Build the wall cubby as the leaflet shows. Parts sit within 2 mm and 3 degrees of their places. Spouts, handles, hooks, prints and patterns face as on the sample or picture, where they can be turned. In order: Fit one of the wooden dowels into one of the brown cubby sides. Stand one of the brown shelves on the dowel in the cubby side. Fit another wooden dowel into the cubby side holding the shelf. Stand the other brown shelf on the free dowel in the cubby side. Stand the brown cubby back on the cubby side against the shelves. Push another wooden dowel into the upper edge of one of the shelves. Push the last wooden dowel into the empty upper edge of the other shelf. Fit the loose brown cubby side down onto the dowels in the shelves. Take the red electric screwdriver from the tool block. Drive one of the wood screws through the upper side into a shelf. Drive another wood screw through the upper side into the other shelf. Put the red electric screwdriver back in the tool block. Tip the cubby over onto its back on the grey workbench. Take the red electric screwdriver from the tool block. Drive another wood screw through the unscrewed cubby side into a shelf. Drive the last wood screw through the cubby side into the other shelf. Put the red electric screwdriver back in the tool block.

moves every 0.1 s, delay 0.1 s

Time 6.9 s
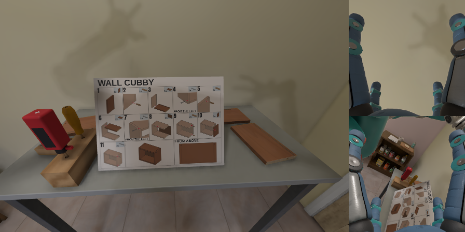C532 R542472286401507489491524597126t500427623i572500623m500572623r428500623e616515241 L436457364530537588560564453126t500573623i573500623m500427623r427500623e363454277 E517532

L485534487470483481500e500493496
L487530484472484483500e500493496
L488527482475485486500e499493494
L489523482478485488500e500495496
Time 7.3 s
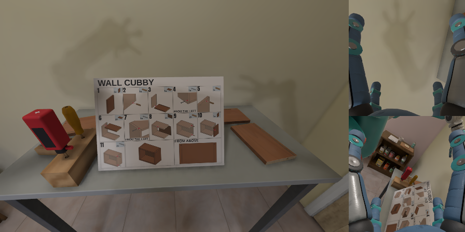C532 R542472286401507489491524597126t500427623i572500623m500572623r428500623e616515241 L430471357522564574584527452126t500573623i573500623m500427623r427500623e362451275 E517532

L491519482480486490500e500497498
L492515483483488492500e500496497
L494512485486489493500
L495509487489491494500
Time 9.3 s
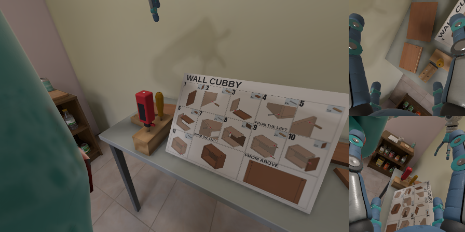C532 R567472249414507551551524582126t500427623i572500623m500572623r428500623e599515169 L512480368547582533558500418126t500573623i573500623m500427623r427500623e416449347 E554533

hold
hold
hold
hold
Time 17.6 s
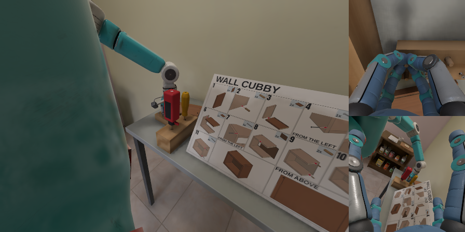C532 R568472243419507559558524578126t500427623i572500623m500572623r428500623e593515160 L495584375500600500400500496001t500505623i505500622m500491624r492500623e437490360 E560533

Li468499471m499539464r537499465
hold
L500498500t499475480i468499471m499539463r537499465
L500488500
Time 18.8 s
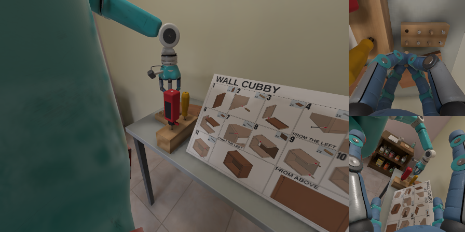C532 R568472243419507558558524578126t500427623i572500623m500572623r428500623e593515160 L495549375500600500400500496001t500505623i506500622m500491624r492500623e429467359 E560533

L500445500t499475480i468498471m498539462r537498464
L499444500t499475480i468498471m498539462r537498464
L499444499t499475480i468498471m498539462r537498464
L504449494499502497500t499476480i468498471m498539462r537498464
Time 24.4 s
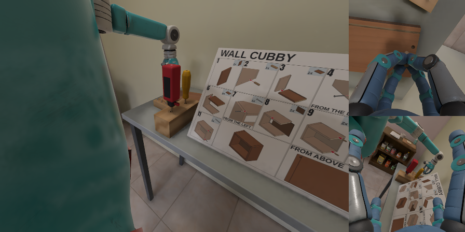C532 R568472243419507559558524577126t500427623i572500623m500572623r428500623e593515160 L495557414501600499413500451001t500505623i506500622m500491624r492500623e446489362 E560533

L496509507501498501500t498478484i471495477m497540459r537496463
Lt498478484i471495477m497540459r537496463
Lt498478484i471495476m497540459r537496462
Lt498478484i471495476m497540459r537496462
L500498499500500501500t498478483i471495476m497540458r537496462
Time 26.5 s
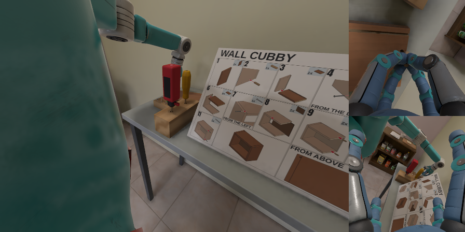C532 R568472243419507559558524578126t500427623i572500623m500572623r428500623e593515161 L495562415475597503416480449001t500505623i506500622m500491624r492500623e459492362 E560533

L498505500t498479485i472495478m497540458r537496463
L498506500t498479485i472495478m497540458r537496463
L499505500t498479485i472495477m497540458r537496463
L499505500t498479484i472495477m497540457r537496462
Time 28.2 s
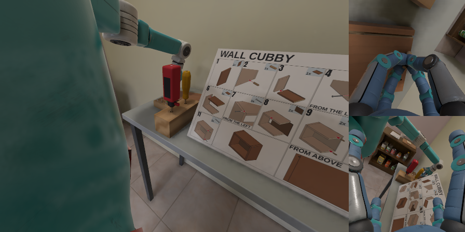C532 R569472243419507559558524578126t500427623i572500623m500572623r428500623e593516161 L495566416476597504416482449001t500503621i505500621m500488625r493500622e462495362 E560533

hold
Lt500476481m500541461
L494516498i467500469
L495515498t500484489i476500482m500531478r525500482
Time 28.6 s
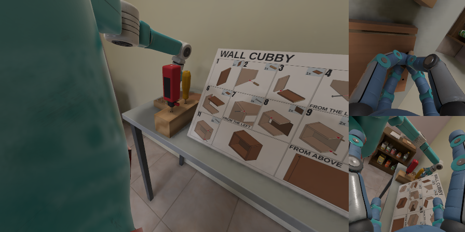C532 R568472243419507559558524578126t500427623i572500623m500572623r428500623e593516161 L496566416476597504416481449002t500503621i506500621m500488625r493500622e463495362 E560533

L495513498t500496498i493500497m500508497r507500497
L496510499499500500500t500501500i501500500m500499500r499500500
L496506499t500503500i501500499m500499499r498500500
L498501499t500503499i502500499m500499498r497500500
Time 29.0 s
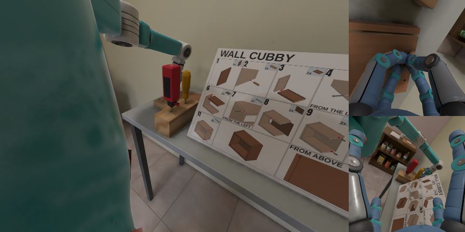C532 R568472243419507559558524578126t500427623i572500623m500572623r428500623e593515161 L495567415476597504416481449007t500506622i509500623m500485627r492500622e462495361 E560533

L499498500t500505500i504500499m500496498r494500500
L500496500500500499500t500506501i504500500m500498497r493500501
L500494500500500497500t500506502i504500501m500499498r493500501
L498495500500500496500m500501499r497500501
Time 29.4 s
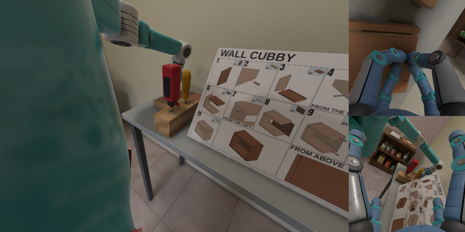C532 R568472243419507559558524578126t500427623i572500623m500572623r428500623e593515161 L496566415476597504416481449014t500511622i512500622m500483624r487500622e461494361 E560533

L498495500500500495500t500503501i502500501m500502500r500500501
L498496499499500495500
L499496500499500495500r501500500
L499496500499500496500
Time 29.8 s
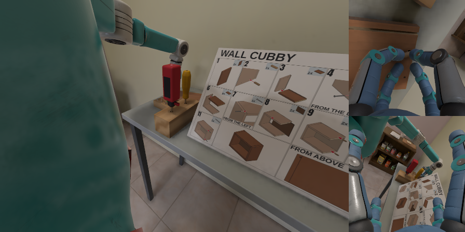C532 R568472243419507559558524578126t500427623i572500623m500572623r428500623e593515161 L495565415483599503415487449017t500514623i514500623m500485623r485500623e457493362 E560533

L498496500499500496500
L498496500499500495500e491494501
L498496500499500495500
L498496500499500496500
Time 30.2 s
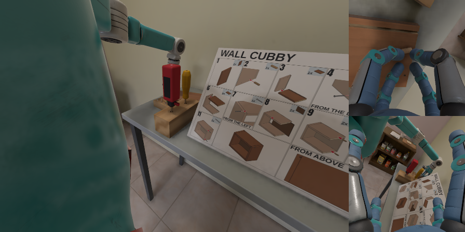C532 R568472243419507559558524578126t500427623i572500623m500572623r428500623e593515161 L495563415491600501414492449016t500515623i514500623m500485623r486500623e453491362 E560533

L499496500499500496500
L499496499499500495500
L498496499499500495500
L498496500500500496500
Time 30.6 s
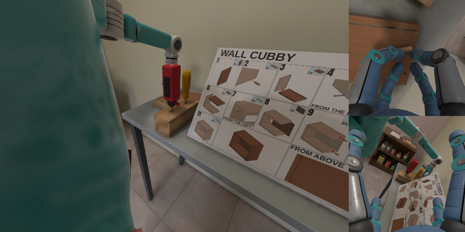C532 R568472243419507559558524578126t500427623i572500623m500572623r428500623e593515161 L495562415497600500414498449016t500515623i514500623m500485623r486500623e450491362 E560533

L499498500500500498500
hold
hold
hold
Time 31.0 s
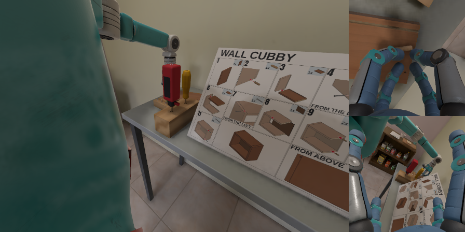C532 R568472243419507559558524578126t500427623i572500623m500572623r428500623e593515161 L495562415499600500414499449016t500515623i514500623m500485623r486500623e449490362 E560533

Lt500495500i496500500m500506499r505500500
hold
Li495500500m500505500
Lt500495500i495500500m500505500r505500500
Lt500495500i495500500m500504500r505500500
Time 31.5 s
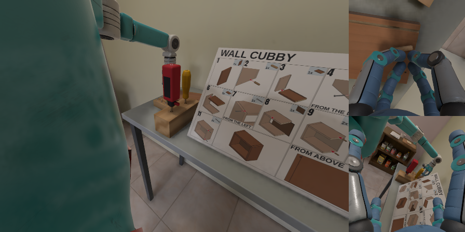C532 R568472243419507559558524578126t500427623i572500623m500572623r428500623e593515161 L495562415499600500414499449007t500510623i510500623m500490623r490500623e449490362 E560533

Lt500495500i495500500m500505500r505500500
Lt500495500i494500500m500506500r506500500
Lt500496498i494500497m500506497r506500497
Lt500494497i491500496m500508496r509500496
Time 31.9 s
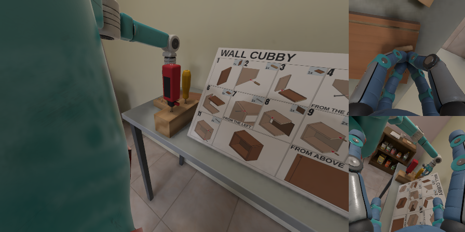C532 R568472243419507559558524578126t500427623i572500623m500572623r428500623e593515161 L495562415499600500414499449001t500507625i508500625m500492625r492500625e449490362 E560533

Lt500493496i491500495m500509495r510500495
Lt500493497
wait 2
L499503500
L499507499t500494497i492500496m500508496r508500496
L499509499
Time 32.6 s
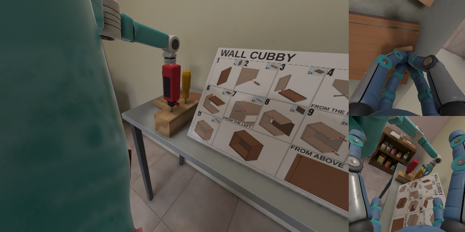C532 R568472243419507559558524578126t500427623i572500623m500572623r428500623e593515161 L495564415499600499414499449000t500506624i507500624m500493624r493500625e450491362 E560533

L499508500
L499508500
L500507499
L499506499t500490494i486500492m500514492r515500491
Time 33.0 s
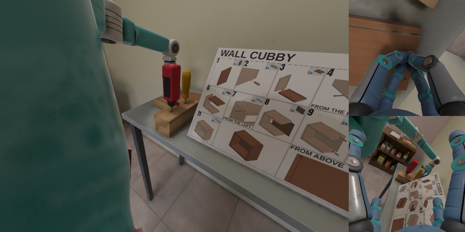C532 R568472243419507559558524578126t500427623i572500623m500572623r428500623e593515161 L495566416500600500414500449000t500506624i507500624m500493624r493500625e451493362 E560533

Lt500480486i473500479m500528479r529500478
Lt500471476i463500464m500538463r538500462
Lt500471476i462500463m500538463r539500462
hold
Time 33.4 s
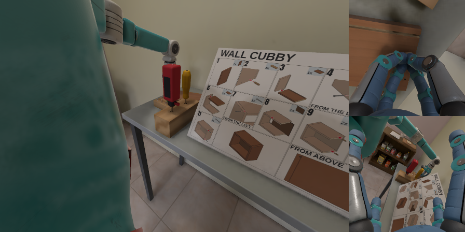C532 R568472243419507559558524578126t500427623i572500623m500572623r428500623e593515161 L494567416499600500414499449000t500505623i505500623m500495623r494500624e451493362 E560533

L500504499t500472477i463500465r538500463
L500502499
L500500499
L499499499
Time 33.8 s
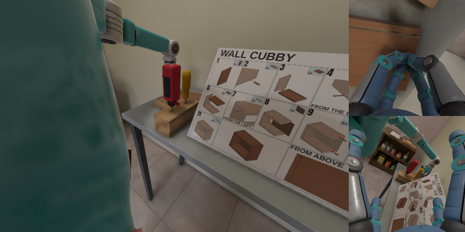C532 R568472243419507559558524578126t500427623i572500623m500572623r428500623e593515161 L495566416499600500414499449000t500505623i505500623m500495623r495500624e451493362 E560533

L499496499i463500464
L499493499
L500489500
L500485500
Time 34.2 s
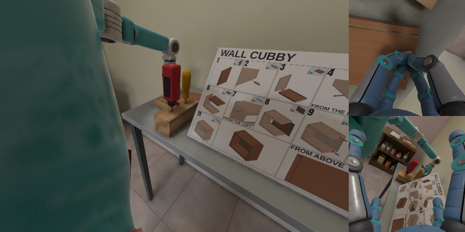C532 R568472243419507559558524578126t500427623i572500623m500572623r428500623e593515161 L495564415499600500414499449000t500505623i505500623m500495623r495500624e450492362 E560533

L499482500
L499480499
L500480499
L500482500t500475479i466500468m500534468r535500467
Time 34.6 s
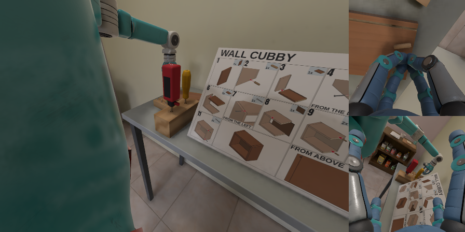C532 R568472243419507559558524578126t500427623i572500623m500572623r428500623e593515161 L495557415499600500414499449000t500505623i505500623m500495623r495500624e448488363 E560533

L499489500t500480486i473500478m500527478r528500477
Lt500487491i481500487m500519486r520500486
Lt500494496i491500495m500509494r510500494
Lt500497498i495500498m500505497r505500497
Lt500496497i495500497m500505497
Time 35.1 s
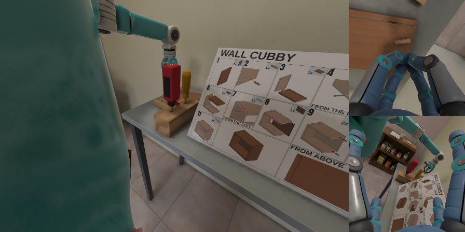C532 R568472243419507559558524578126t500427623i572500623m500572623r428500623e593515161 L494554415499600500414499449000t500507623i507500624m500493624r493500624e447487363 E560533

Lt500496497
hold
hold
Li495500497
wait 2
L499499500498497497500t500498498i497500498m500503497r504500497
L498499500496493494500t500506500i505500500m500495499r495500499
L497499500495490492500t500514500i514500501m500486500r486500500
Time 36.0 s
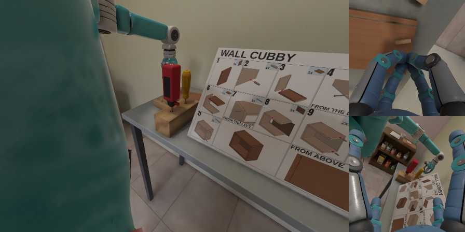C532 R568472243419507559558524578126t500427623i572500623m500572623r428500623e593515161 L494554415502600497415500447001t500507623i508500623m500493623r492500624e447487363 E560533

L497499500494488491500t500516500i517500500m500484500r483500500
L497499500494488490500i513500501r487500501
L497500500494488489500t500505500i507500500m500493500r493500500
L496500500493487489500i502500500r498500500
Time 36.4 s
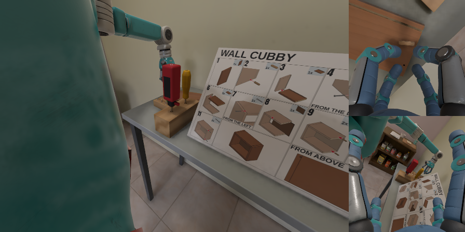C532 R568472243419507559558524578126t500427623i572500623m500572623r428500623e593515161 L494554415517598490426506433031t500523623i523500624m500478623r478500624e443489362 E560533

L496500499493487489500
L497500499493488489500t500499500i499500500m500501500
L497500500494488490500r501500500
L497500500494487490500
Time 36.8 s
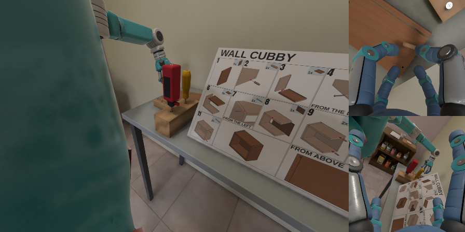C532 R568472243419507559558524578126t500427623i572500623m500572623r428500623e593515161 L493555415535593485442509419033t500523623i523500624m500477623r477500624e440491361 E560533

L497500499493487489500
L496500499493488489500t500499500i499500499
L497500499494488489500
L497500499494487489500
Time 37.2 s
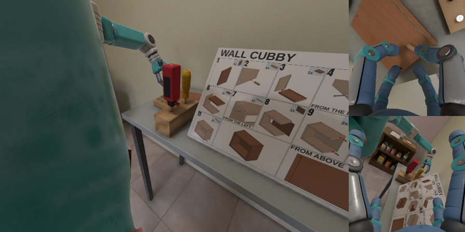C532 R568472243419507559558524578126t500427623i572500623m500572623r428500623e593515161 L492555415554583485462508408031t500522623i522500623m500478623r478500624e434494359 E560533

L497500499493488490500
L497500499493488490500e489505495
L498500499494488490500
L498500499495491492500
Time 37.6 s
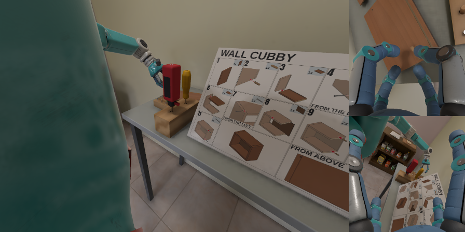C532 R568472243419507559558524578126t500427623i572500623m500572623r428500623e593515161 L492555415566574488479503402030t500522623i522500623m500478623r478500624e429497356 E560533

L498500499497494494500
L499500500498496497500
L499499500
hold
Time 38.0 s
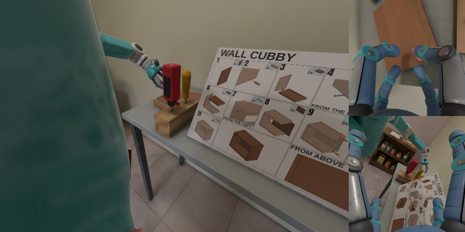C532 R568472243419507559558524578126t500427623i572500623m500572623r428500623e593515161 L491555415572568490487499401030t500522623i522500623m500478623r478500624e427498355 E560533

hold
Lt500495500i497500500m500503500r497500499
Li494500498r494500501
Li493500497r493500501
Li493500497m500503500r493500501
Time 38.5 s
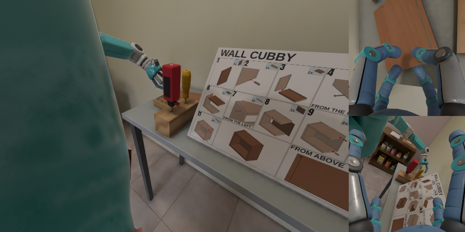C532 R568472243419507559558524578126t500427623i572500623m500572623r428500623e593515161 L491555415572568490487499401024t500517623i517500621m500480623r473500624e427498355 E560533

Li494500497m500503500r493500501
Li494500497r493500501
Li494500497r493500501
Li494500497r493500501
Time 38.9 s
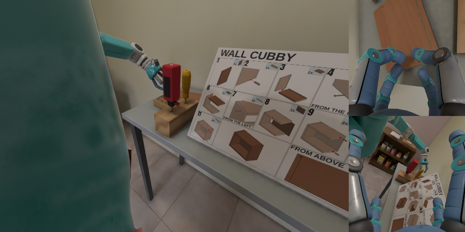C532 R568472243419507559558524578126t500427623i572500623m500572623r428500623e593515161 L491555415572568490487500401021t500517623i510500618m500483623r466500625e427498355 E560533

Li494500496r493500500
Li494500496r493500500
Li494500496r493500500
Li494500496r493500500
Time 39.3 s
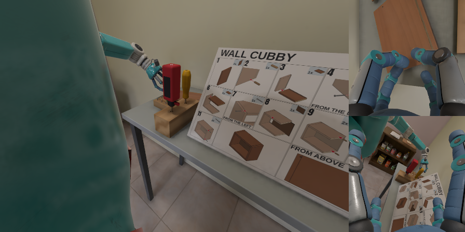C532 R568472243419507559558524578126t500427623i572500623m500572623r428500623e593515161 L491555415572568490487500401020t500517623i503500613m500483623r457500625e427498355 E560533

Li497500500r496500499
Li495500496r493500500
Li495500495r493500499
Li495500495r493500499
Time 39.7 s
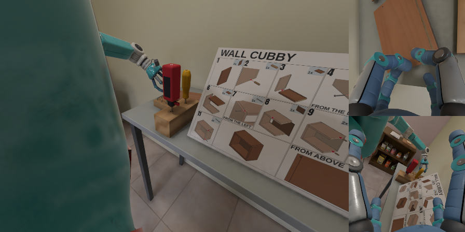C532 R568472243419507559558524578126t500427623i572500623m500572623r428500623e593515161 L491555415572568490487500401020t500517623i498500610m500483623r451500625e427498355 E560533

Li495500495r493500499
Li495500495r493500499
Li495500495r493500499
Li496500495r493500499
